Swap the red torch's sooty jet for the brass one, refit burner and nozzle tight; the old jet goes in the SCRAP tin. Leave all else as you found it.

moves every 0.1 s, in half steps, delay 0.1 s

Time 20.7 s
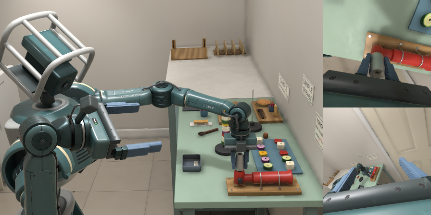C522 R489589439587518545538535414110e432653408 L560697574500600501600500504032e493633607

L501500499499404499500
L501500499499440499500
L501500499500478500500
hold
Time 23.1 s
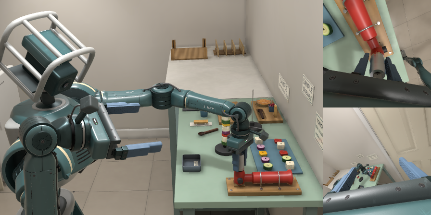C522 R489589439587518545537535414110e432653408 L560697574500600500428500431041e493636607

L500500500499610499500
L500500500501610499500
L500500500501610499500
L500500500500610500500
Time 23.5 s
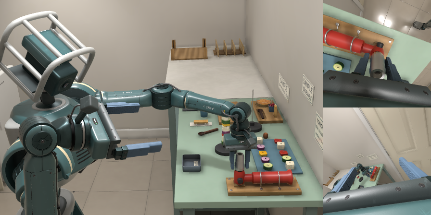C522 R489589439587518545537535414110e432653408 L560697574500600500400500507041e493636608

L500500500500610500500
L500500500500610500500
L500500500500610500500
L500500500500610500500
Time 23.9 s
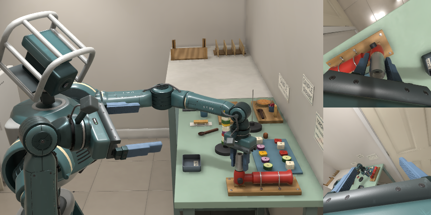C522 R489589439587518545537535414110e432653408 L560697574500600500438500579041e493636608

L500500500500606500500
L500500500500578500500
L500500500500546500460
L500500500500514500500
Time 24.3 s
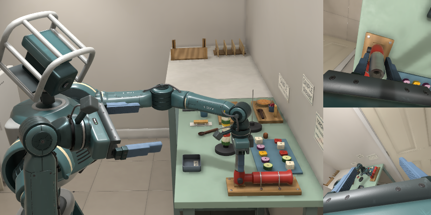C522 R489589439587518545537535414110e432653408 L560697574500600500507500600041e493637608

L500500500500486500500
L500500500500448500500
L500500500500414500500e503490500
L500500500500398500500
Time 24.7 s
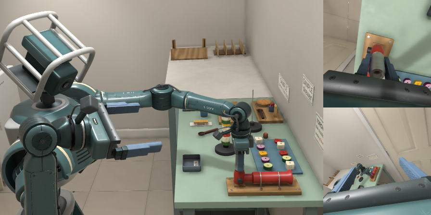C522 R489589439587518545537535414110e432653408 L560697574500600500497500600033e493637608

L500500500500396500500
L500500500500396500500
L500500500500396500500
L500500500499396501500
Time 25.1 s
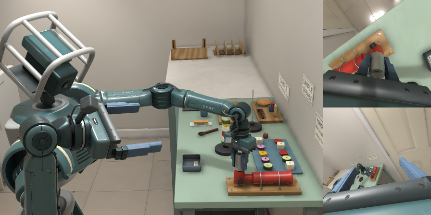C522 R489589439587518545538535414110e432653408 L560697574500600500428500569033e493635608

L500500500499396501500
L501500499500396500500
L501500499500396500500
L501500499499396501500
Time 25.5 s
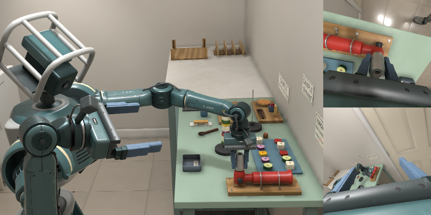C522 R489589439587518545537535414110e432653408 L560697574500600500400500497033e493635608

L501500499499396501500
L501500499500396500500
L501500499500396500500
L501500499499396501500
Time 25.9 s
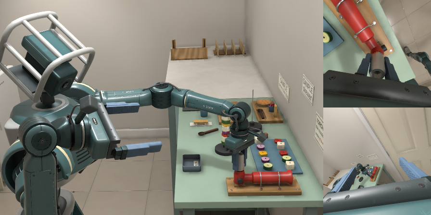C522 R489589439587518545537535414110e432653408 L560697574500600500431500427033e493635608

L503500500499396501500
L503500500500396500500
L503500500500394500500
L503500500500394500500
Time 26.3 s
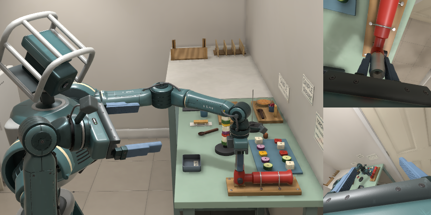C522 R489589439587518545537535414110e432653408 L560697574500600500503500400033e493635608

L503500500500396500500
L503500500500396500500
L503500500500396500500
L503500500500396500500
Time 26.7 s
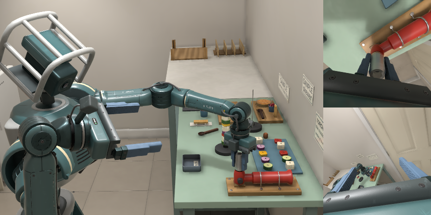C522 R489589439587518545537535414110e432653408 L560697573500600500573500432033e493634607

L501500501500396500500
L501500501500396500500e499488499
L501500501499396501500
L501500501499396501500
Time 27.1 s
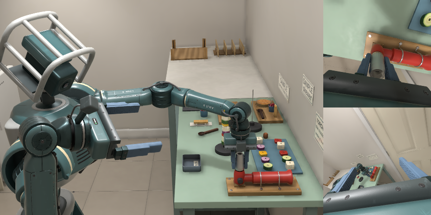C522 R489589439587518545537535414110e432653408 L560697573500600500600500504033e493633607

L501500501500402500500
L501500501500440500500
L500500500500478500500
hold
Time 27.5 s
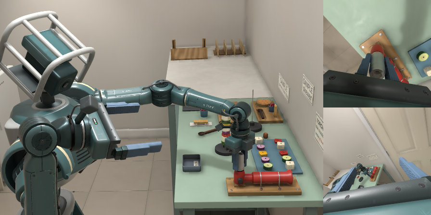C522 R489589439587518545537535414110e432653408 L560697573500600500577500563033e493632607

hold
L500500500500504500510
L500500500500516500508
L500500500500552500500
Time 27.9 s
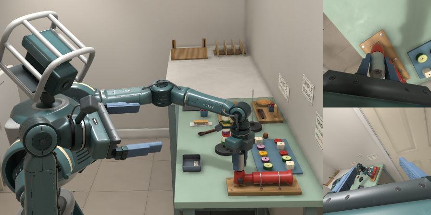C522 R489589439587518545537535414110e432653408 L560697573500600500577500564036e493632607

L500500500500590500500
L501500501500606500500
L500500500500608500500
L499500499500610500500
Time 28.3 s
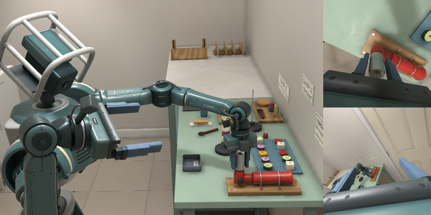C522 R489589439587518545537535414110e432653408 L560697574500600500599500512041e493633607

L500502500500610500500
L500502500501610499500
L500500500500610497500
L500498500499610499500
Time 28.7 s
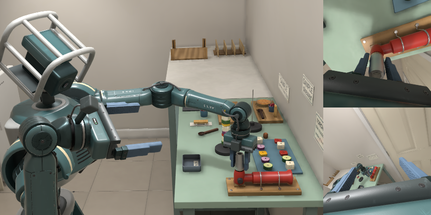C522 R489589439587518545537535414110e432653408 L560697573500600500576500435041e493634607

L500500500500608500500
L500500500500610500500
L500500500500610500500
L500500500501610499500
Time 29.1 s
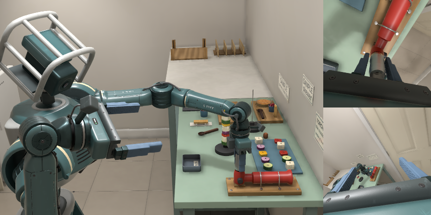C522 R489589439587518545537535414110e432653408 L560697574500600500503500400041e493635608

L500500500501610499500
L500500500500608500500
L500500500500608500500
L500500500500610500500
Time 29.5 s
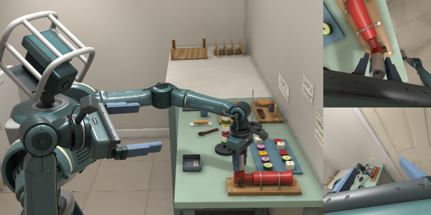C522 R489589439587518545537535414110e432653408 L560697574500600500428500430041e493635608

L500500500500610500500
L500502500500610500500
L500502500500610500500
L500500500500610500500
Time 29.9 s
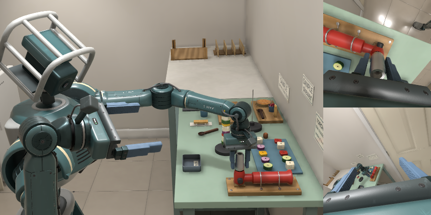C522 R489589439587518545537535414110e432653408 L560697574500600500400500506041e493636608

L500498500500610500500
L500500500500610500500
L500500500499604499500
L500500500499578499500
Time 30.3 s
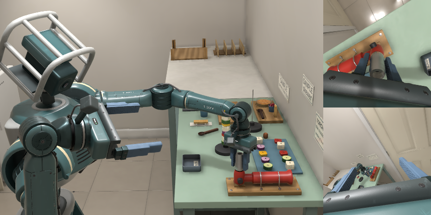C522 R489589439587518545537535414110e432653408 L560697574500600500437500578041e493636607

L500500500500546500460
L500500500500514500500
L501500499500486500500
L500498500500448500500
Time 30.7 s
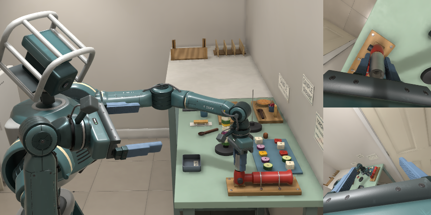C522 R489589439587518545537535414110e432653408 L560697574500600500471500596034e493636608

L500498500500414500500
L500498500500400500500
L500496500500400500500
L500496500500398500500
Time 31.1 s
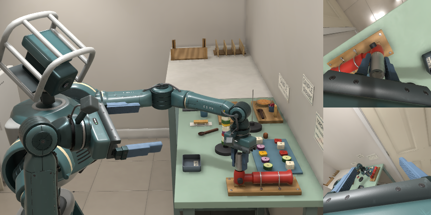C522 R489589439587518545537535414110e432653408 L560697574500600500425500567033e493636608

Re500502500 L500496500500398500500e501490496
L501494499499398501500
L501494499499398501500
L501494499500398500500
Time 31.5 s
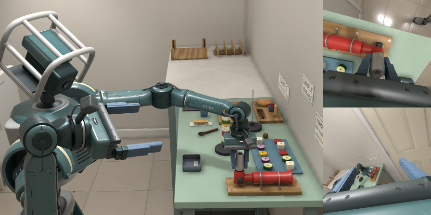C522 R489589439587518545537535414110e432653408 L560697574500600500400500496033e493635608

L501492499500400500500
L501492499500400500500
L501492499500398500500
L501492499500398500500
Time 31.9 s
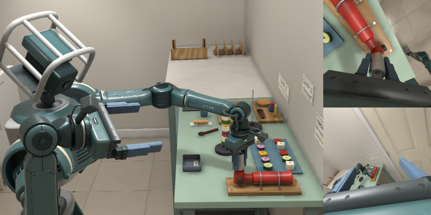C522 R489589439587518545537535414110e432653408 L560697574500600500431500428033e493635608

L503492500500398500500
L500498500500398500500
L500500500500406500500
L499500501499442501500
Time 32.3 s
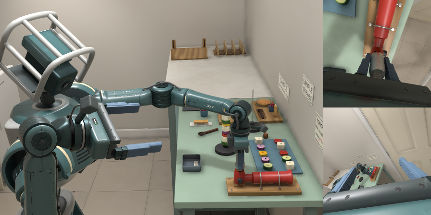C522 R489589439587518545537535414110e432653408 L560696573500600500501500400033e493634608

L500500500499480501500
L500500500
hold
L500498500500498500500
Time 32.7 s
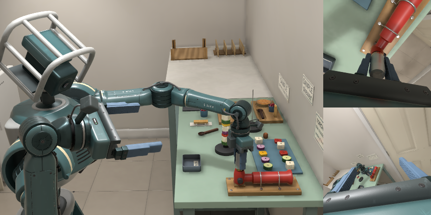C522 R489589439587518545537535414110e432653408 L560696574500600500526500404033e493634607

L500486500500486500500
L500474500500478500500
L500464500500484500500
L497460500
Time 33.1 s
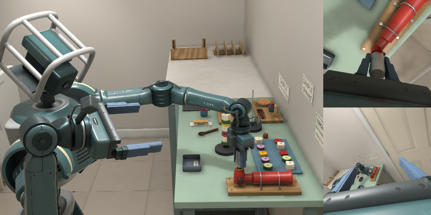C522 R489589439587518545537535414110e432653408 L560693574500600500535500406033e493633608

L499456501
L494456503
L466468511500504500500
L436486524500510500500e475476588
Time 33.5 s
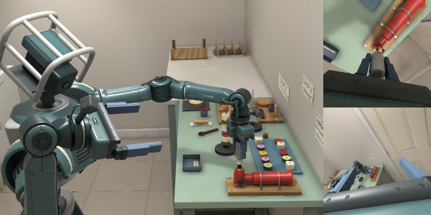C522 R489589439587518545537535414110e432653408 L559684574500600500537500407033e493628609

L422522527500512500500
L421558520501514501500
L434584510501514501500
L452596503499514501500
